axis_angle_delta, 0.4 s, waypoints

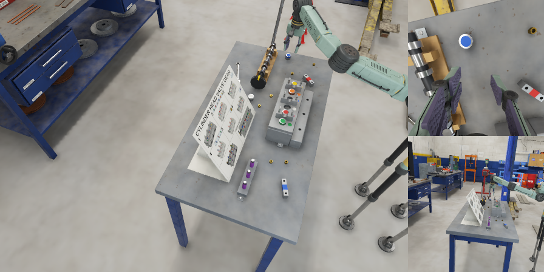R 854 -91 117, -1 0 -100, -100 -5 1, 46. Base. Camera 407 1252 1107, 38 -47 -80, -80 -60 -3

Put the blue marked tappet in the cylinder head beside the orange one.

position: 2.2 -5.3 -3.2; rotation: -0.06 -0.18 -0.98 3.1
base: 0.0 0.0 0.0
